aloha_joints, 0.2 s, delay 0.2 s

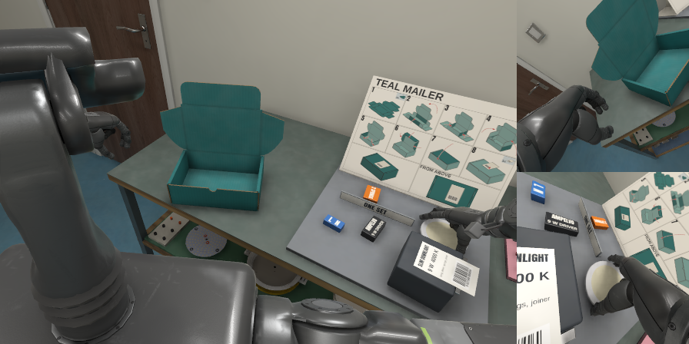R joints 47 94 -54 81 120 -48 -44, 423 -594 826, -3 -1 -100, 95 32 -3, 96, tips 11 8 127, 24 131 110, 2 126 119, -10 40 66, -21 40 59. L joints 69 61 -44 109 70 -68 16, 546 259 953, 16 -7 -98, -89 42 -18, 32, tips 15 -23 125, 24 -70 125, 6 -70 126, -10 -40 66, -21 -39 59. Torso joints 205. Base. Camera -83 -154 1441, 76 5 -65, 8 -100 3
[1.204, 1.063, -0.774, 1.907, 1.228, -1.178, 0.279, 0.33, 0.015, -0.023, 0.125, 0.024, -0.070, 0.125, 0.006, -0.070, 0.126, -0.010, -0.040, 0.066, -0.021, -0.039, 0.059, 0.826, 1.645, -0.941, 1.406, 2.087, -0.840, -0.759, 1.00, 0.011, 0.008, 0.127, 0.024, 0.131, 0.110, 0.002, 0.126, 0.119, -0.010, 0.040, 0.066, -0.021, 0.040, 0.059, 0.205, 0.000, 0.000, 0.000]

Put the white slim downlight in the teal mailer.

[1.204, 1.063, -0.774, 1.908, 1.229, -1.178, 0.279, 0.33, 0.015, -0.023, 0.125, 0.024, -0.070, 0.125, 0.006, -0.069, 0.125, -0.010, -0.040, 0.066, -0.021, -0.039, 0.059, 0.837, 1.656, -0.920, 1.417, 2.078, -0.867, -0.739, 0.93, 0.016, 0.027, 0.127, 0.025, 0.131, 0.110, 0.003, 0.109, 0.125, -0.010, 0.040, 0.066, -0.022, 0.040, 0.058, 0.205, 0.000, 0.000, 0.000]
